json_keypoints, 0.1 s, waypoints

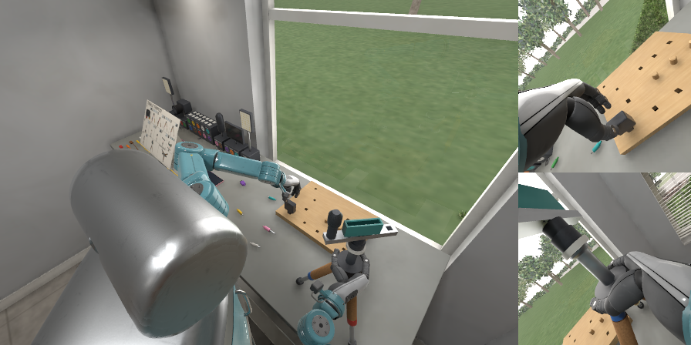R 421 228 233, 8 99 -9, 100 -9 -3, 35, tips 16 21 123, 24 74 124, 6 67 124. L 296 557 123, 0 0 -100, -71 -71 0, 36, tips 15 -21 125, 24 -72 126, 6 -73 126. Base. Camera 215 -142 863, -4 76 -65, 100 0 -6
{"right": {"points": [411.2, 109.0, 243.7, 393.9, 230.5, 233.8, 448.4, 225.8, 232.3], "thumb": [15.7, 21.2, 123.3], "index": [23.8, 74.4, 124.3], "middle": [6.3, 67.5, 124.1]}, "left": {"points": [296.1, 557.0, 242.8, 276.3, 537.2, 122.8, 316.1, 577.0, 122.8], "thumb": [15.2, -21.1, 124.5], "index": [24.3, -72.1, 125.9], "middle": [6.0, -72.7, 125.6]}, "base": [0.0, 0.0, 0.000]}

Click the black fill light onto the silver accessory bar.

{"right": {"points": [411.5, 108.3, 242.4, 401.7, 229.1, 231.9, 441.5, 225.6, 231.3], "thumb": [13.9, 34.0, 121.3], "index": [23.5, 65.4, 123.3], "middle": [6.5, 63.3, 122.8]}, "left": {"points": [296.2, 557.0, 232.8, 276.2, 537.1, 112.8, 316.2, 577.1, 112.8], "thumb": [14.7, -21.0, 124.5], "index": [24.3, -72.2, 125.9], "middle": [6.9, -71.8, 125.6]}, "base": [0.5, -0.3, 0.000]}
